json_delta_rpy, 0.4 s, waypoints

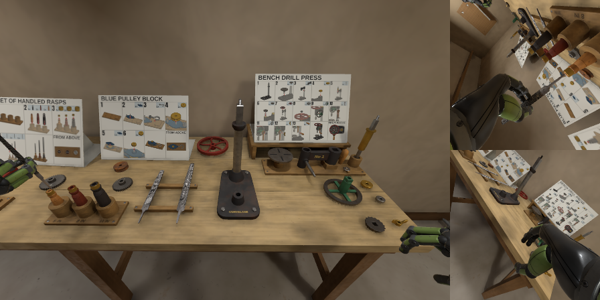R 269 -419 117, 22 12 -97, 84 48 25, 48, tips 15 16 124, 24 78 125, 6 79 125, -10 41 65, -21 39 60. L 480 530 222, 100 -2 3, 2 100 3, 13, tips 16 -32 124, 23 -61 125, 6 -59 125, -10 -43 56, -22 -42 51. Base. Camera 108 -1 517, 82 -1 -57, -2 -100 0

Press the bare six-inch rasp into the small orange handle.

{"right": {"position": {"x": -0.4, "y": -0.4, "z": 0.0}, "thumb": {"thumb_x": 0.1, "thumb_y": -0.2, "thumb_z": 0.0}, "ring": {"ring_x": 0.0, "ring_y": 0.1, "ring_z": -0.2}, "little": {"little_x": 0.7, "little_y": -0.2, "little_z": -0.5}}, "left": {"position": {"x": 0.4, "y": 0.4, "z": -8.8}, "grip": 0.00, "thumb": {"thumb_x": -1.0, "thumb_y": -14.0, "thumb_z": -4.0}, "index": {"index_x": -0.4, "index_y": 5.3, "index_z": -1.9}, "middle": {"middle_x": -1.0, "middle_y": 8.0, "middle_z": -3.0}, "ring": {"ring_x": -0.2, "ring_y": 0.6, "ring_z": 0.5}, "little": {"little_x": 0.4, "little_y": -0.1, "little_z": 0.2}}, "base": {"forward": 0.0, "left": 0.1, "turn_left": 0.0}}
